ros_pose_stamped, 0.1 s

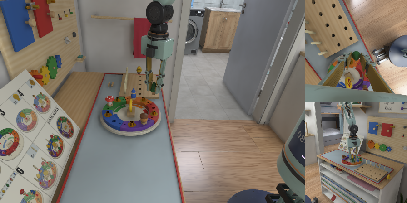R 593 -429 107, 1 -2 -100, -82 58 -2, 36. Base. Camera 669 435 557, -7 -85 -52, -100 5 6
pose: {position: {x: 0.5934, y: -0.4287, z: 0.1066}, orientation: {x: 0.459, y: -0.889, z: 0.009, w: 0.001}}
gripper: {position: 0.0356}
base: {forward: 0.0000, left: 0.0000, turn_left: 0.000}

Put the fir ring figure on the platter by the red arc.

pose: {position: {x: 0.5959, y: -0.3726, z: 0.1054}, orientation: {x: 0.459, y: -0.888, z: -0.001, w: -0.001}}
gripper: {position: 0.0264}
base: {forward: 0.0001, left: 0.0000, turn_left: 0.000}
